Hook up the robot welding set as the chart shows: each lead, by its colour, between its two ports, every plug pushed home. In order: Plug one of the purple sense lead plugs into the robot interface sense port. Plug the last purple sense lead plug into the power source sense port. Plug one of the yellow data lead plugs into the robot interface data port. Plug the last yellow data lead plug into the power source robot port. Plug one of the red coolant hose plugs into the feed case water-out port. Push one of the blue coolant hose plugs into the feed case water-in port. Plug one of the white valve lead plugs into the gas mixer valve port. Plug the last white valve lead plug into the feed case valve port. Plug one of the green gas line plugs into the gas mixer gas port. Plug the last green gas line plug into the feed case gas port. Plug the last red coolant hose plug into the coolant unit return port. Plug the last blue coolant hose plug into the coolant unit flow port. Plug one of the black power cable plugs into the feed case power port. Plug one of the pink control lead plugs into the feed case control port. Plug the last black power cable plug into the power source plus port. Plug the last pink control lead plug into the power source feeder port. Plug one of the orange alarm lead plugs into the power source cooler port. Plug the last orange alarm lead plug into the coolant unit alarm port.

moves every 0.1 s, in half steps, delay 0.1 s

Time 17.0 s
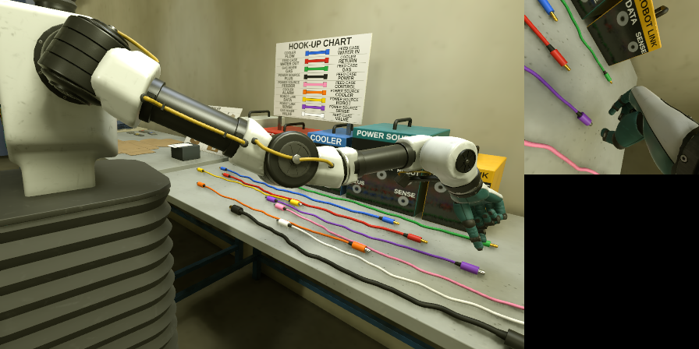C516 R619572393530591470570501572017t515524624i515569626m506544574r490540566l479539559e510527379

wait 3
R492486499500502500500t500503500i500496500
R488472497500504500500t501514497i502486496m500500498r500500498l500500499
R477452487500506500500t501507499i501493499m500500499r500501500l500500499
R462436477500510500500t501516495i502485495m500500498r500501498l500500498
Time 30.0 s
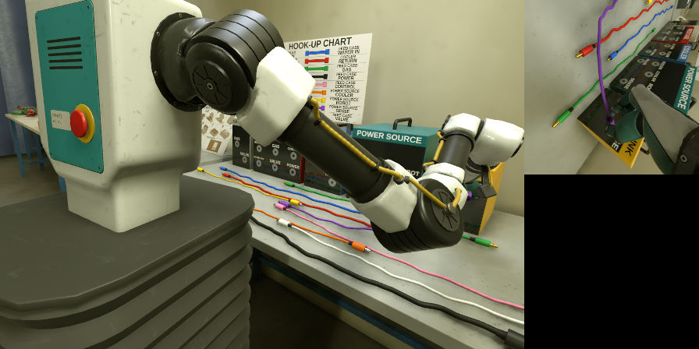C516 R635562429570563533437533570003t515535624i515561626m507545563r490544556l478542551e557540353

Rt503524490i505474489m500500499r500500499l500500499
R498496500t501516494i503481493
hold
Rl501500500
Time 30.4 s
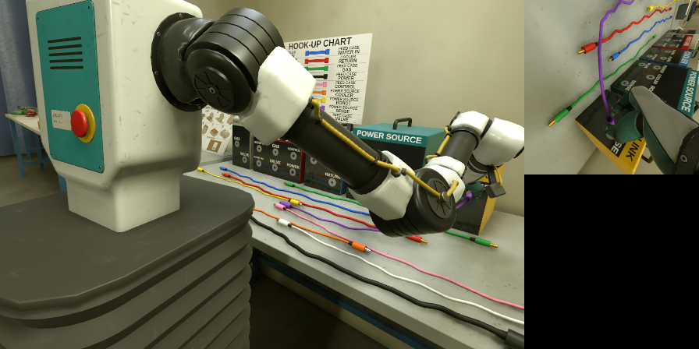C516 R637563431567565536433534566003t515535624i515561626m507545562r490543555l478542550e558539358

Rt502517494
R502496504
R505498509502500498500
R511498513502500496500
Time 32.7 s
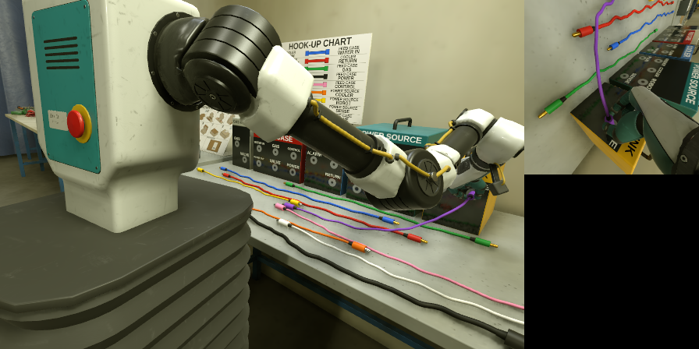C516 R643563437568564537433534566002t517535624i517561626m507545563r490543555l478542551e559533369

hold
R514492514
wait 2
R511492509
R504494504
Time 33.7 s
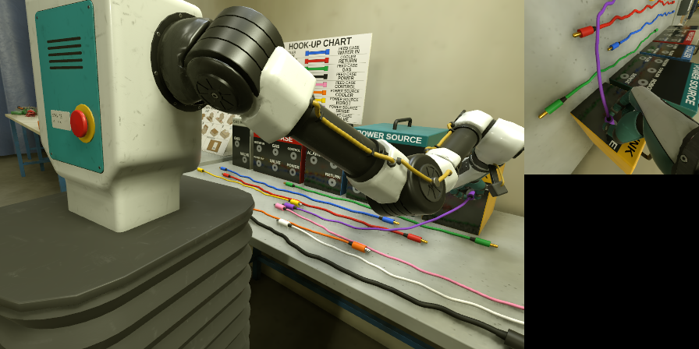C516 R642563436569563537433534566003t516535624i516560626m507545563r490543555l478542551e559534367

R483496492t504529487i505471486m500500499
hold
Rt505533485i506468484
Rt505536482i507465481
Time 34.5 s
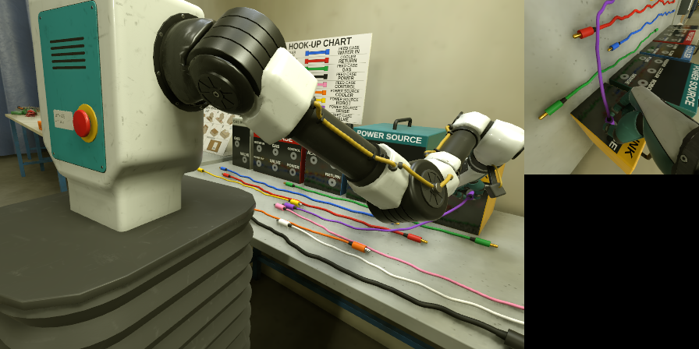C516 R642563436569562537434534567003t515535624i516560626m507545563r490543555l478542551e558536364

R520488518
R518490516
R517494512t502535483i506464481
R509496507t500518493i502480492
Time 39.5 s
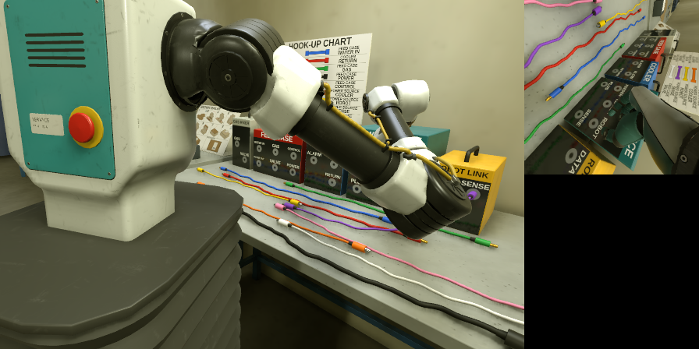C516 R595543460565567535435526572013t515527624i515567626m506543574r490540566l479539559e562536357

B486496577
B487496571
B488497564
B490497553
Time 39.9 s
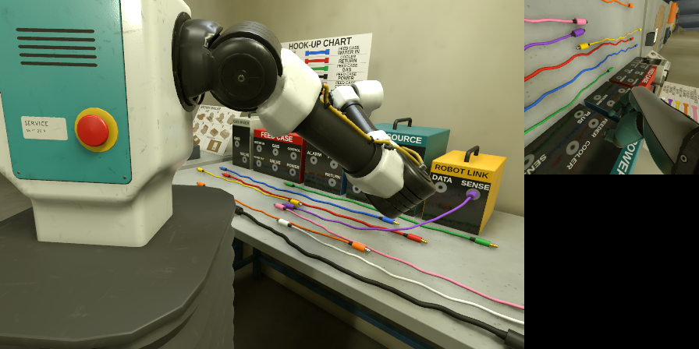C516 R571543483556567548421526556013t515527624i515567626m506543574r490540566l479539559e560536376

B492498542
B494499528
B497500515
hold
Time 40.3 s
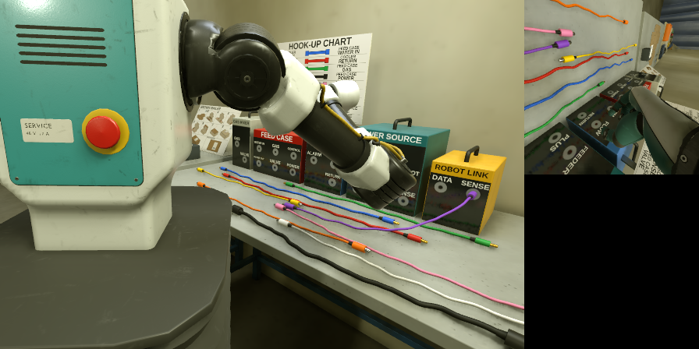C516 R557543492551567554416526547013t515527624i515567626m506543574r490540566l479539559e557536386

hold
hold
hold
hold
R495496495500504504500
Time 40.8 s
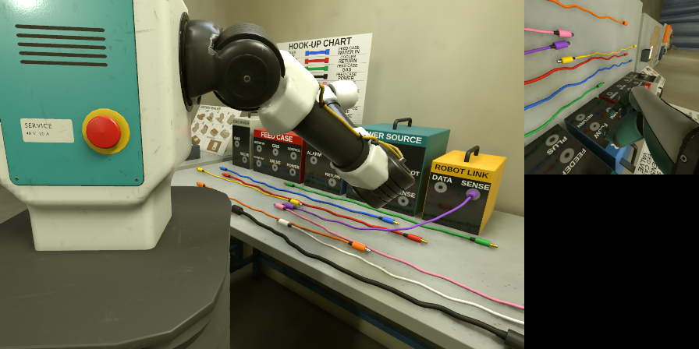C516 R556543493551567554416526547013t515527624i515567626m506543574r490540566l479539559e557536387

R491498493499508508500
R487500488500516514500
R484504484500524520500
R480504482499528524500
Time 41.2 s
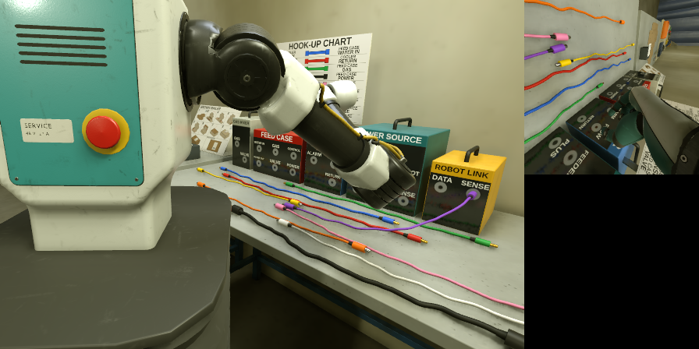C516 R555543492550570551417522551013t515527624i515567626m506543574r490540566l479539559e557536386

R478506479499530526500
R478506479501530528500
R480508480499532528500
R480506482499530526500
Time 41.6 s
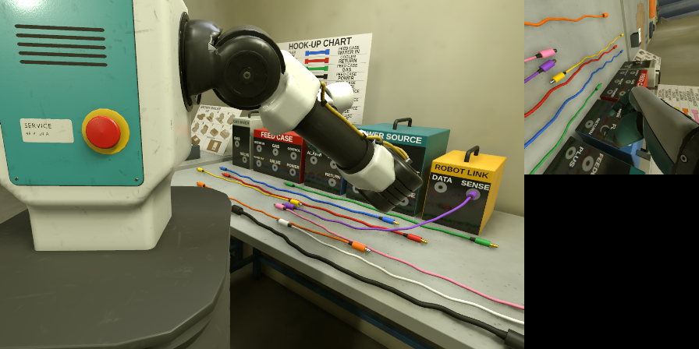C516 R552545488546579541426509567013t515527624i515567626m506543574r490540566l479539559e559536382

R480508482499530526500
R480510482501530528500
R482512482499532528500
R482512482499530526500
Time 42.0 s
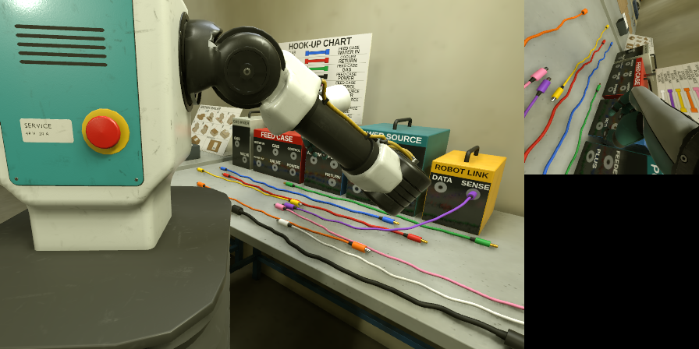C516 R548548484538587532441497580013t515527624i515567626m506543574r490540566l479539559e560536378

R482512482499530526500
R482512482499530526500
R484514482499532528500
R484516482499532528500
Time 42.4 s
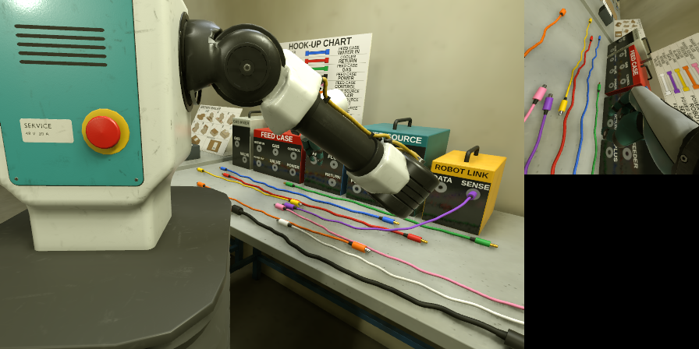C516 R545551480528593524460488591013t515527624i515567626m506543574r490540566l479539559e561536375

R484516482499530528500
R486516484499530526500
R486518484501530526500
R486520486501532526500
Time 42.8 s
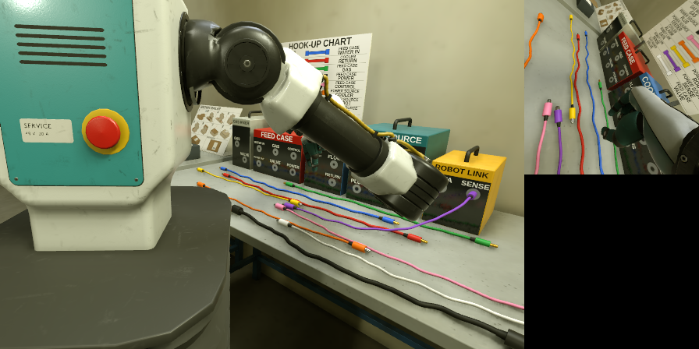C516 R542555477515597519482484597013t515527624i515567626m506543574r490540566l479539559e562535371

R488520484499530528500
R488522486499530528500
R489522487499530526500
R489524489499532526500
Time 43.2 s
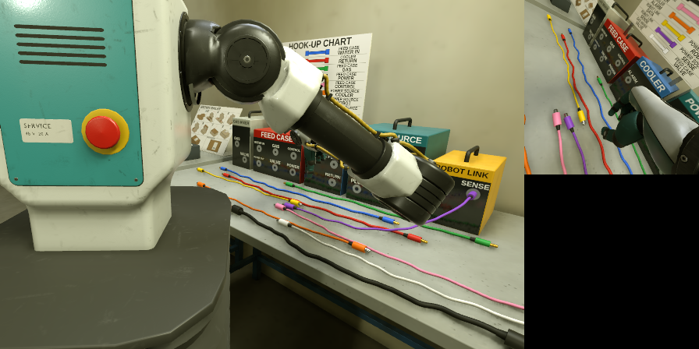C516 R539559474500599517505483598013t515527624i515567626m506543574r490540566l479539559e563536367

R491524489499532528500
R491526489499530528500
R493526489499530526500
R493528491499530526500
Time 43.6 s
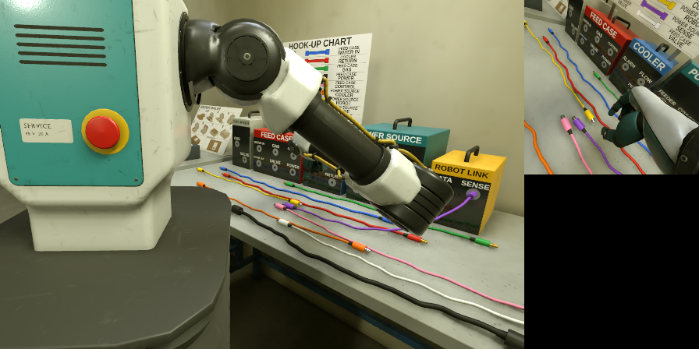C516 R537565472486597518529487595013t515527624i515567626m506543574r490540566l479539559e561539364

R495528493499530526500
R495530493499530526500
R497532494499528524500
R496528496500522518500
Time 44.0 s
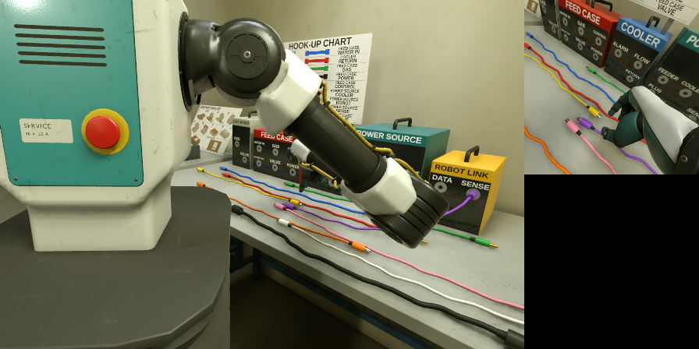C516 R536570470472594522549494587013t515527624i515567626m506543574r490540566l479539559e558543361

R498520498501514512500
hold
R498502500500502502500
hold
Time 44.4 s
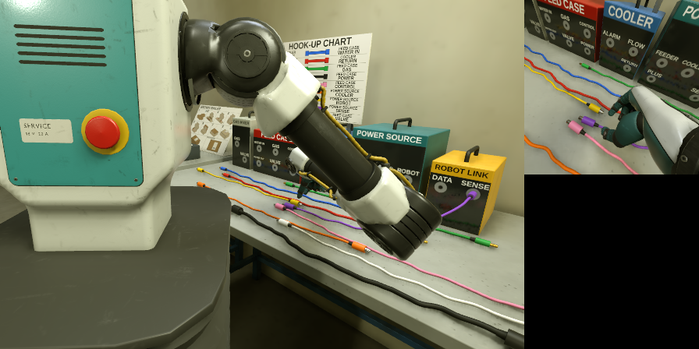C516 R536575470466591525559500581013t515527624i515567626m506543574r490540566l479539559e555546359

hold
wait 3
R498498502
hold
hold
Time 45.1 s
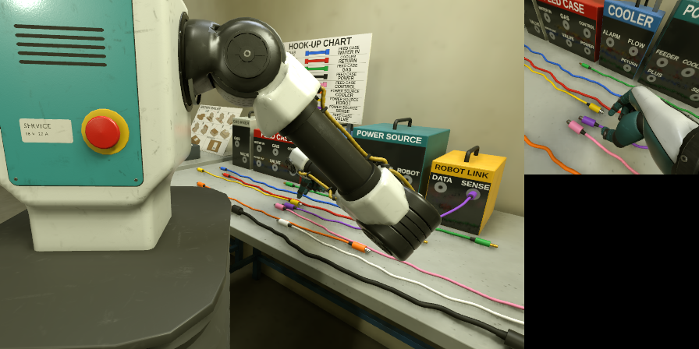C516 R536575470466591525559500581013t515527624i515567626m506543574r490540566l479539559e555547359

hold
R491504505504500504500
R485514510507502511500
R476528517514504518500
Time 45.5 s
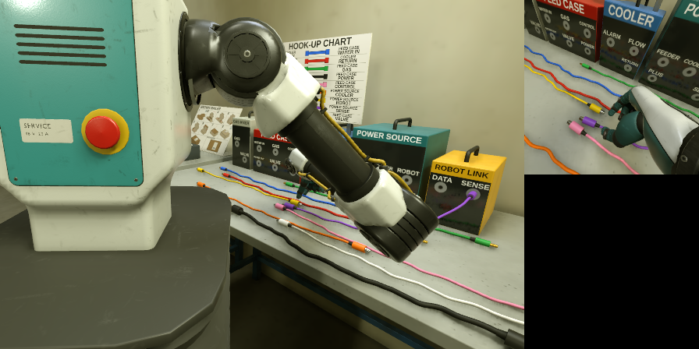C516 R535576471464590526559500581013t515527624i515567626m506543574r490540566l479539559e554547359

R471536523518506522500
R471542521518504522500
R478540518514504518500
R487536509
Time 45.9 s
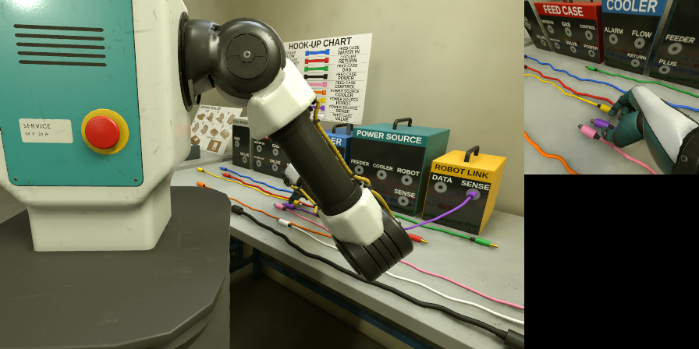C516 R530583475453581536561500579013t515527624i515567626m506543574r490540566l479539559e545556358

R494532503
R498524500
R498516498
hold
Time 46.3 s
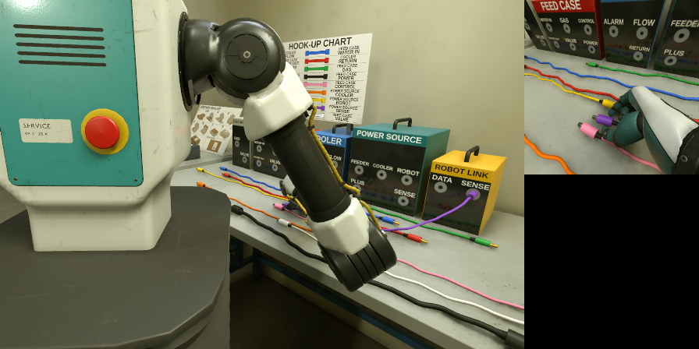C516 R529589476451579538562500579013t516527624i515566626m506543574r490540566l479539559e539560357

R498506498
Ri499500499
Rt499504500i500493499
Ri500494500
Rt498505500i500496500
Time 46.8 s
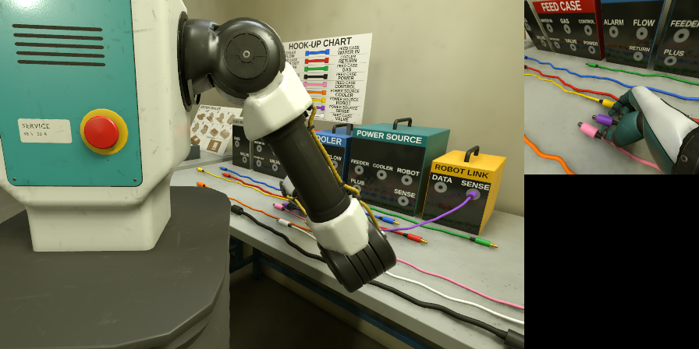C516 R529589476451579538561499579012t516528624i515566625m506543574r490540566l479539559e539560357

Rt498505500i500495500
Rt498505500i500494500
Rt498501500i500498500
Rt500514495i502487495m500500499r500500498l500500499
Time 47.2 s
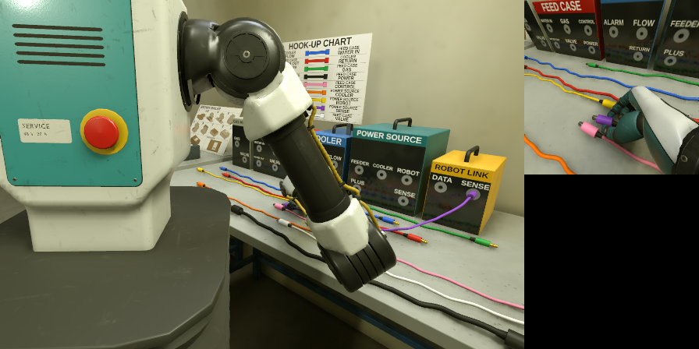C516 R529589476452579539561499579006t517531625i515561626m506543574r490540566l479539559e539560357

Rt502527489i505475488m500500497r500500497l500500497
Rt503536482i507467481l501500497
Rt503535483i507467482m500500497r500500497
Rm500500497r500500497l501501498
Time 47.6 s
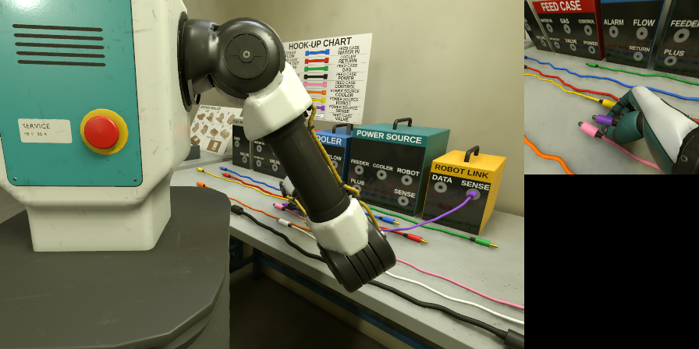C516 R529589476452579539562499579003t517533624i516559625m506543572r490540563l479539557e539560357

Rm500500497l501501498
Ri507467482m500500497r500500497l500500498
Rm500500497l500500498
Rm500500497r500501497l500500498
R498502498
R500494498500502504500m500500497r500501498l500501498
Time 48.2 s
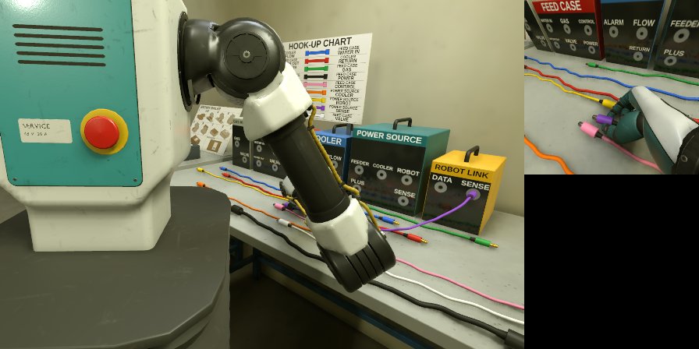C516 R529589476452579539562499579003t517533624i516559625m506544567r490540559l479540553e539560357

R500480496503504508500
R503454494507512513500t502531486i506469485m500501498r499501498
R505430493510520515500t500524491i504476490m500501498l500501499
R509418491511528513500t500516495i503484494m500501498
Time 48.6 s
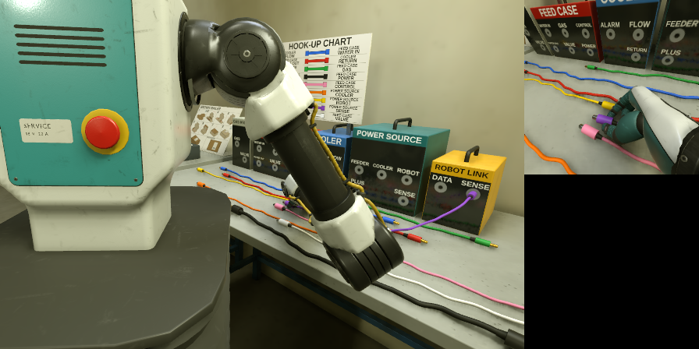C516 R529586476449575542564501577003t517534624i516559625m506544564r490541557l479541551e542558356

R516416488509534511500t500515495r500501499
R520420486505538509500t503517494i501481492
R524428483505542505500t504522492i503478491
R530438481504542502500t504525490i504475489m500500501r500501500
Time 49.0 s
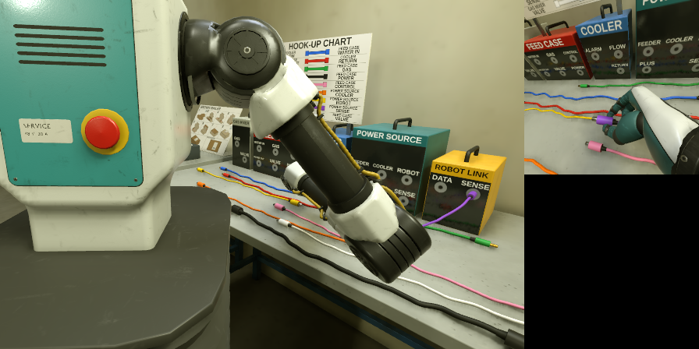C516 R532570474454569556579502562005t515533624i517560626m506545562r490542556l478542551e549551353

R535444478504542500500t504528488i502472486
R541450477502542498500t506531486i501469484
R545458475502544498500t507535483i507467482
R551466476502544498500
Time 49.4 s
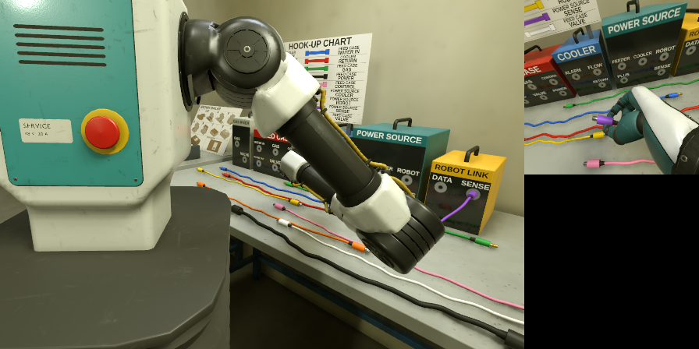C516 R540559470471567568593502538004t515533624i516559625m506545563r490543556l478542551e553548353

R555474474500542498500
R561482475498542498500
R566488474498544498500
R570496474496544498500
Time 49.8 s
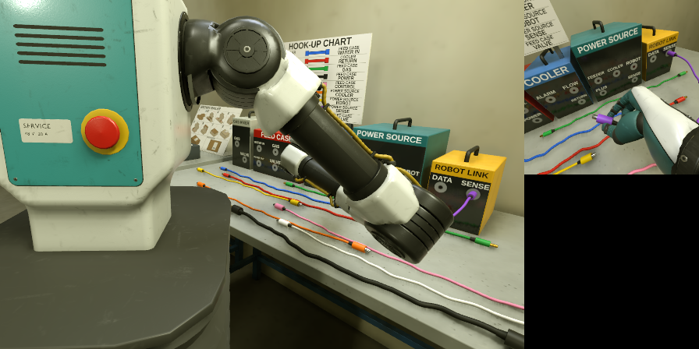C516 R552554465492566574599501510004t517534624i516559625m506545563r490543556l478542551e557544355

R571502476496542498500
R577510477494542499500
R581518479494544503500t503531486i506469484
R583526482491542505500t502526489i505474488
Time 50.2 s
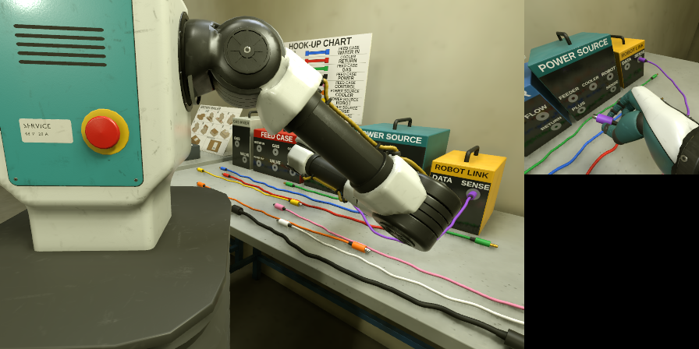C516 R567555461513568572598500482004t518534624i516559625m506545563r490543556l478542551e560540357

R584534486491542509500t502529487i506471486
R588542490492540513500t502526489i505474488
R587548496494538517500t502529487i506471486
R584554502496536520500t503533485i507468483
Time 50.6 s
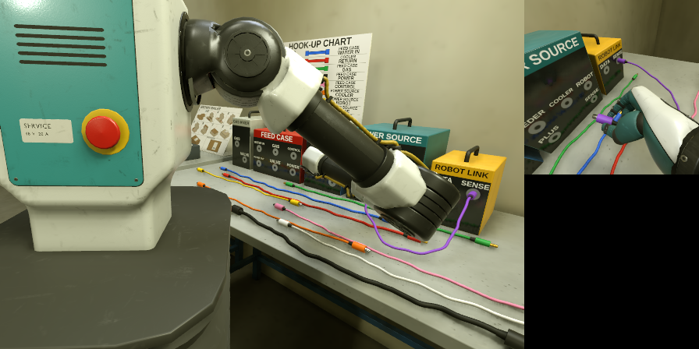C516 R584562458528573563590504456004t518533624i516560625m506545563r490543556l478542551e561539361

R577558509498534520500t503534484i507466482
R567560516502530520500
R554556520504524519500
R538542519503516512500
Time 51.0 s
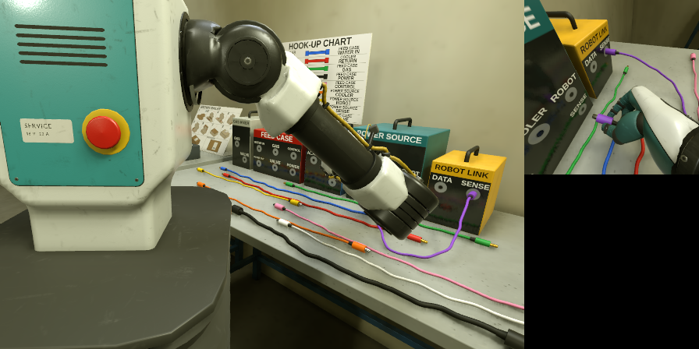C516 R600573459531578555576515437004t518534624i516559625m506545563r490543556l478542551e557543369

R523526513503508506500
R509510507502502502500
Rt502531486i506469484
Rt501523491i505476490m500500499r500500499
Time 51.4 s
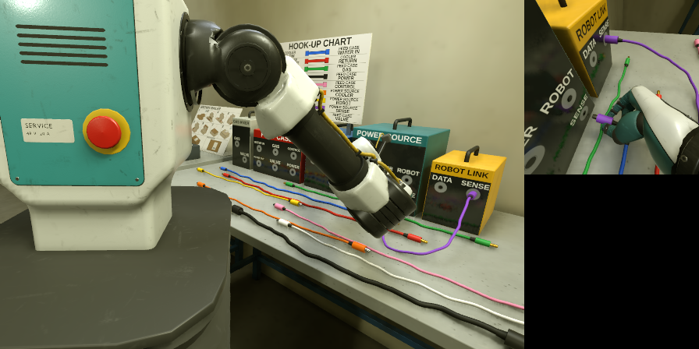C516 R606580462530579554570521431004t518534624i516559625m506545563r490543556l478542551e553546376

Rt500515495i503484494
hold
hold
R502496502m500500501
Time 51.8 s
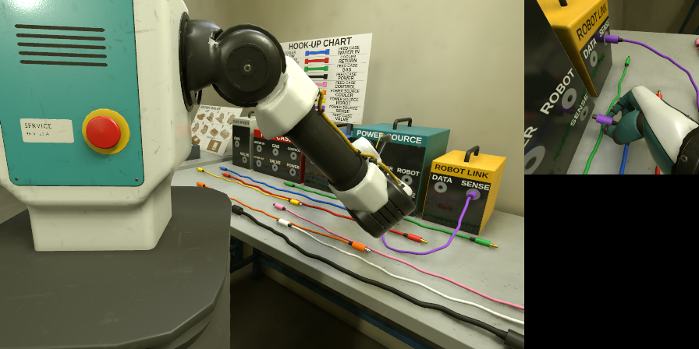C516 R606580462530579554570521432005t517533624i516560626m507545562r490543555l478542551e553546376

R509496507502498498500
R514494514502496498500
R518494514502496498500
R516494516
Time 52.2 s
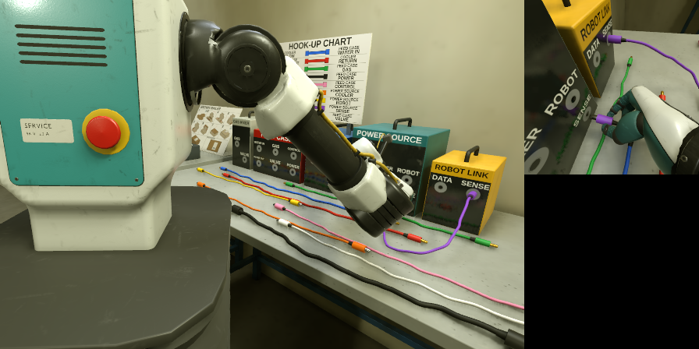C516 R608580463529578555571521433005t517533624i517560626m507545563r490543555l478542551e553546377

R513496512
R509496509
R505494507
Rt502520493i503479492r500500501
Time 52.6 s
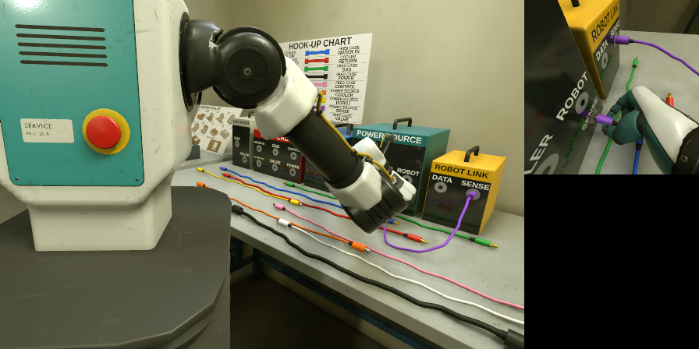C516 R611580466529578555571521433005t517533624i516560626m507545563r490543555l478542551e552546380

Rt503523491i504476489
Rt503526489i504473487
Rt504530487i506470485
Rt505534484i507467482
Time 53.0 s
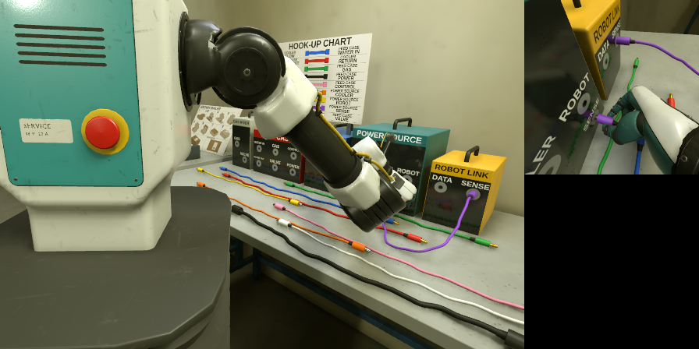C516 R611580466529578555571521433004t516533624i516560625m507545563r490543556l478542551e551546381

R500494504i507466482
R501492508
R503490512
R504488517
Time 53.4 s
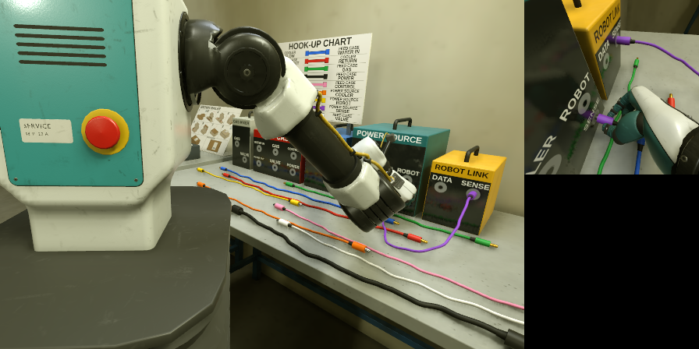C516 R611580467529578555571521433004t516534624i516560625m507545563r490543556l478542551e551546381

R504490519
R504494519
R506494519
R506492517t503533484
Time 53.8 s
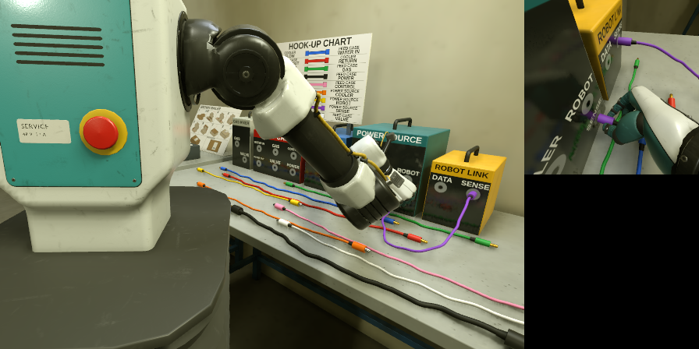C516 R611579467529578555571521433003t516534624i515560625m507545563r490543556l478542551e550546384

R504490515
hold
hold
R501492512
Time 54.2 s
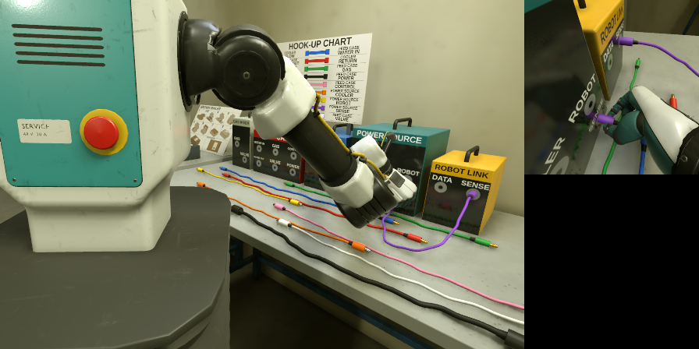C516 R612580468529579555571521432003t515535624i515561626m507545563r490543556l478542551e550546385

R497494506
R494496499
R491496493
R487498488502498498500
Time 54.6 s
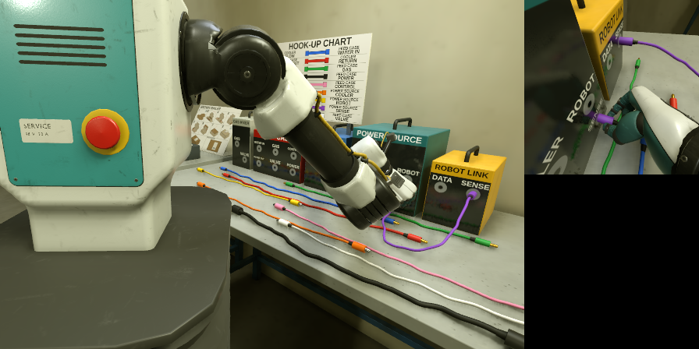C516 R612580468529578555571521433003t516535624i515560626m507545563r490543556l478542551e550546384

R487496488
hold
R491494491
hold
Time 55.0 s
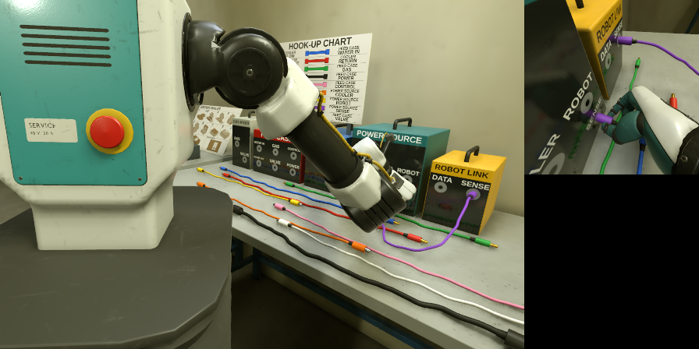C516 R611580467530577556572521434003t519534624i516560625m507545563r490543556l478542551e551546381

hold
R501494506
R508492517
R512488522
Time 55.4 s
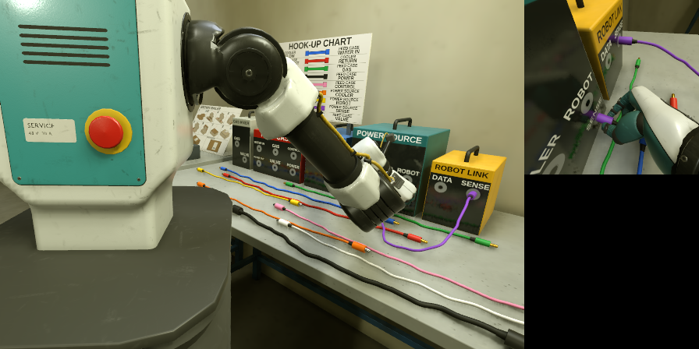C516 R612580468529578556572521433003t517534624i515560626m507545563r490543556l478542551e551546381

R512490522
R510492519
R506496517t504525489i505472487
R500498504t503509497i502490497
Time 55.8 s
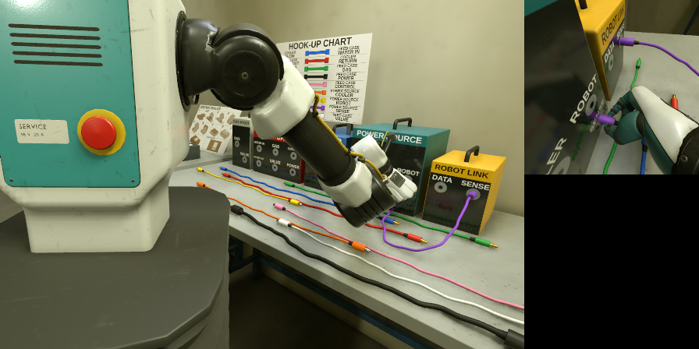C516 R612579468529578555571521433003t513535623i515561626m507545563r490543556l478542551e549546386

R495500493t502498500i500501500
R495500491t501496501i499502500
R495498493t500495500i499504499
Rt500494500i499504499m500498503r500499502l500498504
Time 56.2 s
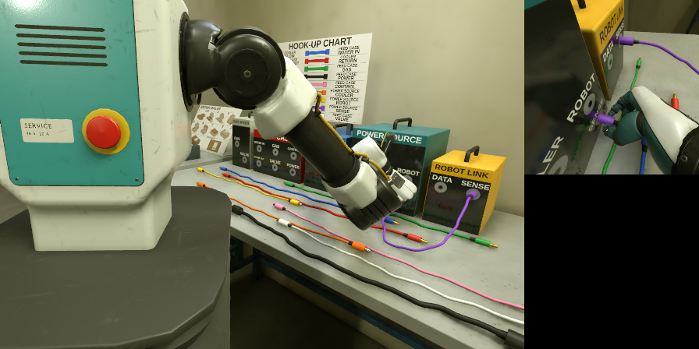C516 R612580468529578556572521433007t515532624i515564626m507545563r490543556l478542551e551546383

R495492495m500499503r500498506l500499503
R495486491i500501500m500499507r500499504l501498505
R494478485t500499501l501499503
R485464476i500499500r500500502l500500502
